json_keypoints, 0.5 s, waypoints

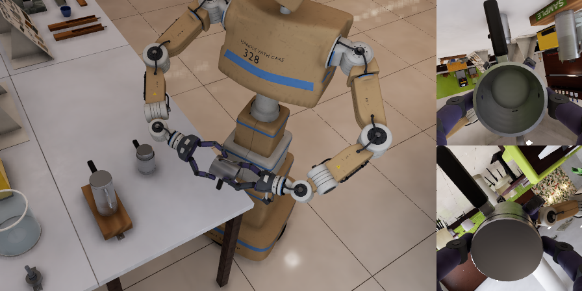R 482 30 972, -2 99 -14, -76 8 64, 65, tips 0 -44 146, 0 38 146. L 481 82 967, 7 -98 -21, 99 4 17, 60, tips 0 40 146, 0 -37 146. Base. Camera 1222 372 1965, -61 -29 -74, -50 86 7
{"right": {"points": [484.6, -89.0, 989.0, 514.7, 26.5, 944.5, 449.6, 33.1, 999.0], "thumb": [0.0, -43.6, 146.2], "index": [0.0, 38.2, 146.2]}, "left": {"points": [471.9, 199.1, 991.2, 520.3, 83.6, 973.3, 441.2, 80.4, 959.9], "thumb": [0.0, 39.9, 145.7], "index": [0.0, -37.0, 146.3]}, "base": [0.0, 0.0, 0.000]}

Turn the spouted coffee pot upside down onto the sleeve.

{"right": {"points": [484.9, -88.9, 989.1, 507.3, 27.3, 950.9, 457.4, 32.4, 992.6], "thumb": [0.0, -17.2, 140.8], "index": [0.0, -0.4, 134.9]}, "left": {"points": [471.8, 199.0, 991.4, 513.1, 83.2, 972.3, 448.1, 80.6, 961.3], "thumb": [0.0, 33.9, 144.7], "index": [0.0, -27.9, 145.3]}}
